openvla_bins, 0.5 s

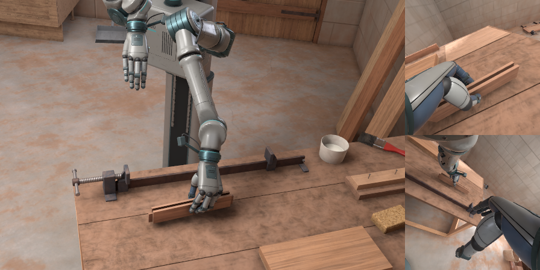R -191 -183 1550, -8 79 60, 9 61 -79, 93, tips 15 -10 122, 21 103 119, 4 105 123, -13 105 119, -28 101 98. L -28 202 1421, -39 79 47, -29 -59 76, 17, tips 16 -31 122, 21 -62 123, 4 -62 123, -13 -61 120, -27 -60 108. Camera 1062, 8 -79 -60

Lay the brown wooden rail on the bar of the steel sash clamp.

128 128 128 128 128 128 255 128 128 128 128 128 128 128 128 128 128 128 128 128 128 128 107 57 145 128 133 133 5 128 128 128 128 128 128 128 128 128 128 128 128 128 128 128
